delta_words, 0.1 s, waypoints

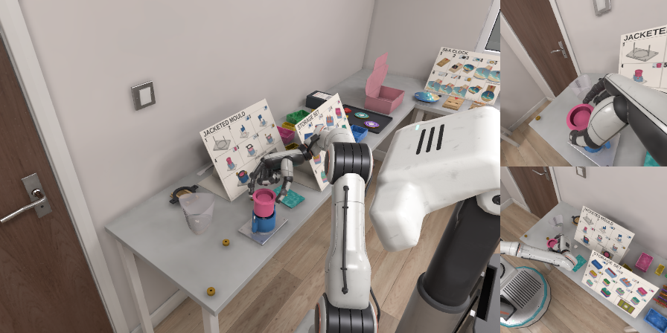R 58 729 917, -33 62 -72, -92 -4 39, 51, tips 21 17 177, 21 114 178, 9 64 90, -14 60 80, -31 59 72. Base. Camera 879, 0 56 83, 100 -1 0

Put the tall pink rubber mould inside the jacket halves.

R right 6 down 6 away 2 tipaway 2 tipleft 4 close 15t500506499i501493500m500500500r500500500l501500500 B500501500
